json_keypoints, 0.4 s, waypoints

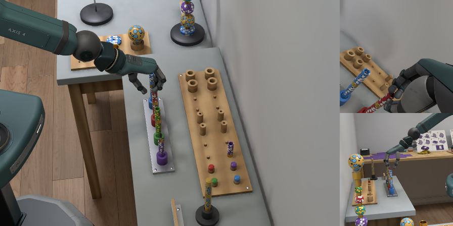R 466 201 145, 16 7 -98, 90 41 18, 13, tips 15 32 125, 23 60 124, 6 60 124. Base. Camera 835 -831 1210, -20 65 -73, 96 27 -2
{"arm": {"points": [446.6, 192.4, 262.8, 451.1, 194.5, 141.7, 480.9, 208.1, 147.7], "thumb": [15.0, 31.8, 124.7], "index": [23.3, 60.5, 124.3], "middle": [6.1, 59.8, 123.8]}, "base": [0.0, 0.0, 0.000]}

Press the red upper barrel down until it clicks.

{"arm": {"points": [448.4, 192.7, 247.0, 446.7, 191.7, 125.6, 480.4, 207.0, 130.8], "thumb": [15.2, 31.9, 124.8], "index": [24.3, 63.0, 125.8], "middle": [6.1, 64.4, 126.4]}, "base": [0.1, 0.0, 0.000]}
